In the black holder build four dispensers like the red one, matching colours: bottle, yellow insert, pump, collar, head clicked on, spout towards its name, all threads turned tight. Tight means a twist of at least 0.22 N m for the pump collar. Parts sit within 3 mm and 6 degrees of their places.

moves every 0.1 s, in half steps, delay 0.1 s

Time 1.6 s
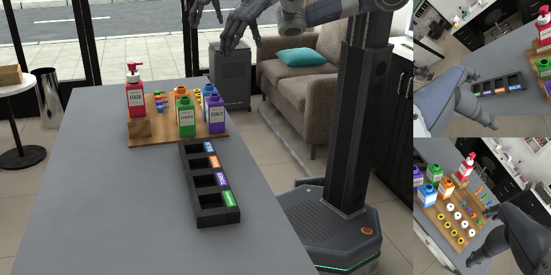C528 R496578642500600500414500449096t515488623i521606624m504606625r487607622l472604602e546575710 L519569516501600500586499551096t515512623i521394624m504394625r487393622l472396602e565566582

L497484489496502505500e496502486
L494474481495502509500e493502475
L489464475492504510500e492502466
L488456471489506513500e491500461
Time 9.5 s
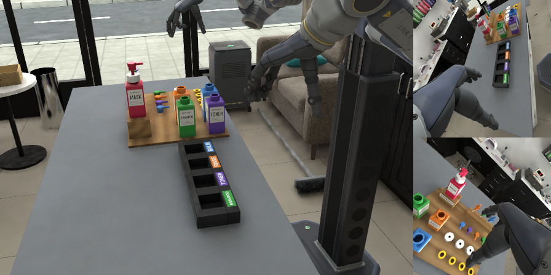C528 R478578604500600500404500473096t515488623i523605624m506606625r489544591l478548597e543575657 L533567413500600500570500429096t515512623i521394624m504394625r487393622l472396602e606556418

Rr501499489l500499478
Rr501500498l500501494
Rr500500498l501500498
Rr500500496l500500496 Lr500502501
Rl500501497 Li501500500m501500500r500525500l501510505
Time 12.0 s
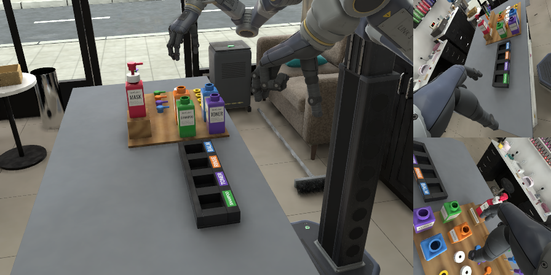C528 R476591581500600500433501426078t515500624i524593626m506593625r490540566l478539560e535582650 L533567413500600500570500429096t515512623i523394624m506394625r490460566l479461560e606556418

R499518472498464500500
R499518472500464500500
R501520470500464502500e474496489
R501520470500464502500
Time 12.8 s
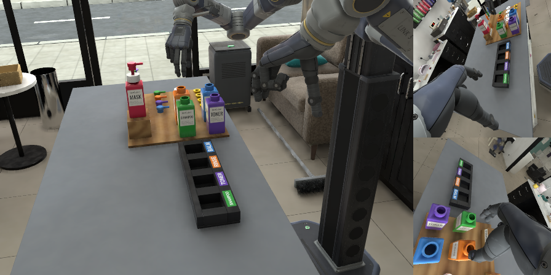C528 R476600567500600501483501401078t515500624i524593626m506593625r490540566l478539560e525583643 L533567413500600500570500429096t515512623i523394624m506394625r490460566l479461560e606556418

R500526460500464500500
R500530456500468500500
R500530456500474500500e467498470
R500530462500484500500e477500475
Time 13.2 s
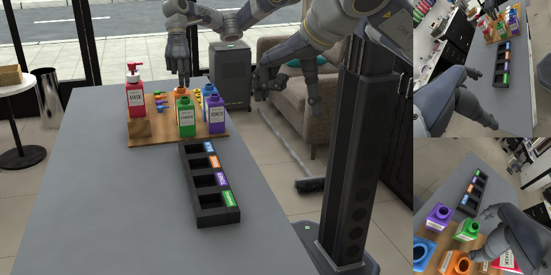C528 R475606558500600501509501400078t515500624i524593626m506593625r490540566l478539560e517583637 L532567412500600500570500429096t515512623i523394624m506394625r490460566l479461560e607556418

R499528470500490502500e487506479
R501522480e495508486
R502514490e498506494
hold
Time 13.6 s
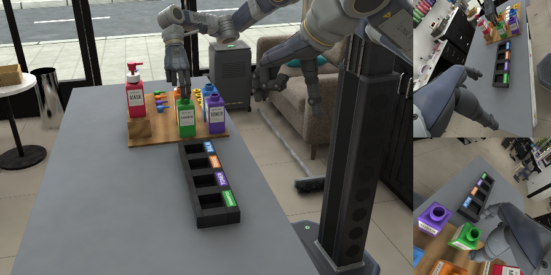C528 R475613551500600501519501402078t515500624i524593626m506593625r490540566l478539560e513584632 L533567412500600500570500429096t515512623i523394624m506394625r490460566l479461560e607556418

R502500500498500500500
hold
hold
hold
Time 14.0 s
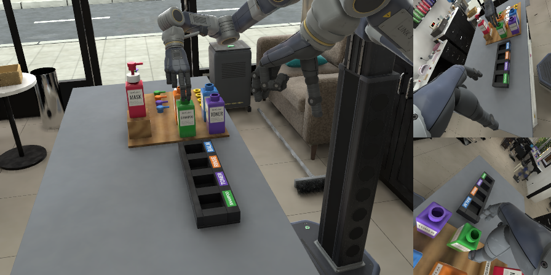C528 R475613550500600500519500402078t515500624i524593626m506593625r490540566l478539560e513584632 L533567412500600500570500429096t515512623i523394624m506394625r490460566l479461560e607556418

hold
R502498504
R504498506
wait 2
R502502502t500502500m500499500
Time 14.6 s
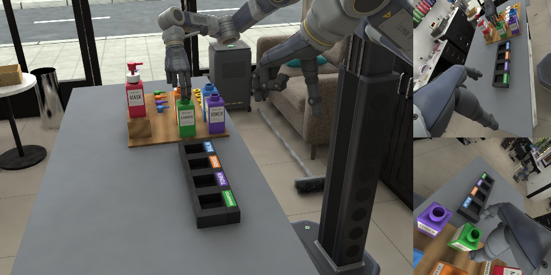C528 R475613550500600500519500402078t515500624i524593626m506593625r490540566l478539560e514584632 L533567412500600500570500429096t515512623i523394624m506394625r490460566l479461560e607556418

R502516502t500506500i500496500m500495500
R502530502
R502542502t500506500i500496500m500495500
R502550502t500505500i500496500m500495500
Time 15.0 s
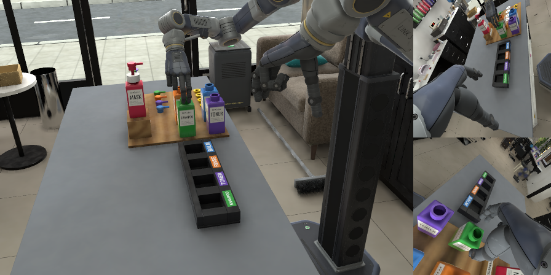C528 R476617550500600500518500402070t515505624i524590626m506589625r490540566l478539560e515586632 L533567412500600500570500429096t515512623i523394624m506394625r490460566l479461560e607556418

R502542502t500505500i500496500m500495500
R502530502t500505500i500496500m500495500
R502516502t500505500i500496500m500495500
R502506502t500504500i500496500m500495500
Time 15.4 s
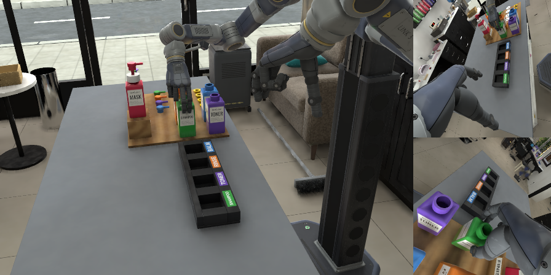C528 R476626550500600500519500402058t515511624i524585626m506584625r490540566l478539560e518590631 L533567412500600500570500429096t515512623i523394624m506394625r490460566l479461560e607556418

R502502502t500499500i500496500m500498500
Ri500495500m501500500
Ri500495500
Rt500505500i500499500m500498500
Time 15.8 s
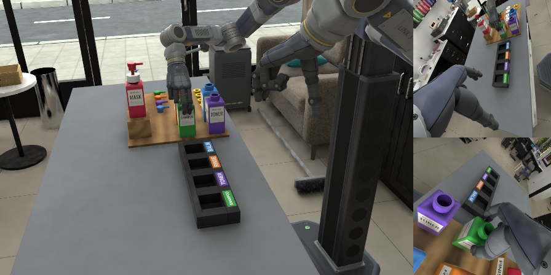C528 R476627550500600500519500402054t515511624i524580626m506581626r490540566l478539560e518590631 L533567412500600500570500429096t515512623i523394624m506394625r490460566l479461560e607556418

Rt501515499i499496500m499493499r500500498l501500498
Rt501523497i499492499m499490498r500500497
Rt501524496i499489498m500489497l501500497
Rt501524496i499487498m500487497r500500497
Rr500500497l501500497
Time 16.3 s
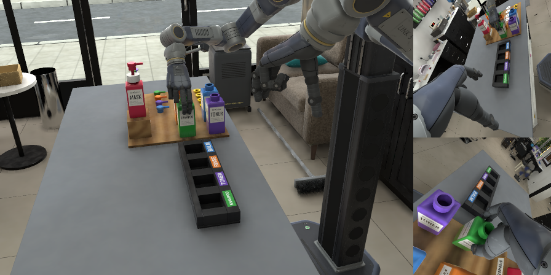C528 R476627550500600500519500402050t515514624i523580626m506580625r490540564l479539557e518590631 L533567412500600500570500429096t515512623i523394624m506394625r490460566l479461560e607556418

Rr500500497
R502496502r500500497l500500498
R502488500r500500497l500500498e492490504
R502476496
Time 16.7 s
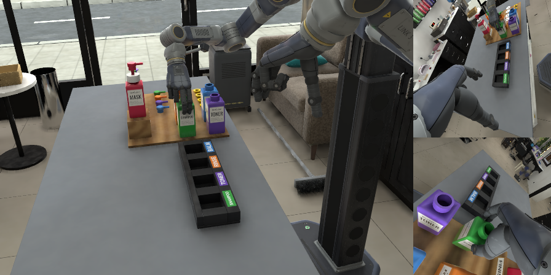C528 R476627550500600500519500402050t515514625i523579625m506579625r491540560l479539554e518590631 L533567412500600500570500429096t515512623i523394624m506394625r490460566l479461560e607556418

R505464480t502524495r499501498l500501498
R510456462
R515458437
R518466417r500501499l500501499e450480456
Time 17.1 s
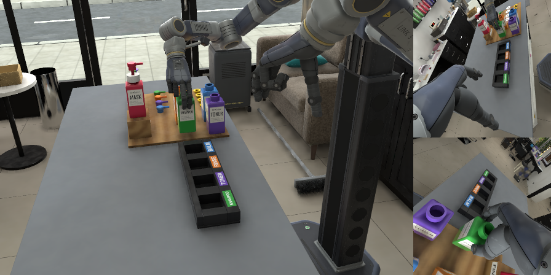C528 R477620546500600500519500402050t515514624i523579625m506579625r490541557l479540552e514587630 L533567413500600500570500429096t515512623i523394624m506394625r490460566l479461560e607556418

R520474407e450480448
R520482407e455482440
R520490405r500501499l500501500e459486434
R520496405e463486428
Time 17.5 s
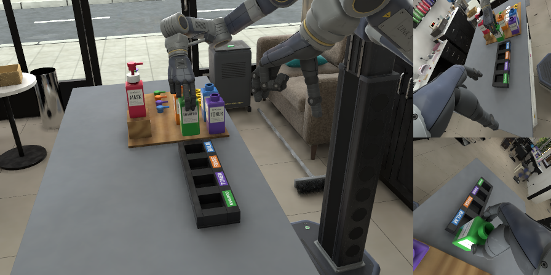C528 R480614526500600501519501402050t515514624i523579625m506579625r490542557l478541551e503583618 L532567412500600500570500429096t515512623i523394624m506394625r490460566l479461560e607556418

R522498405
R520498405
R520500405
R520500405e482480417
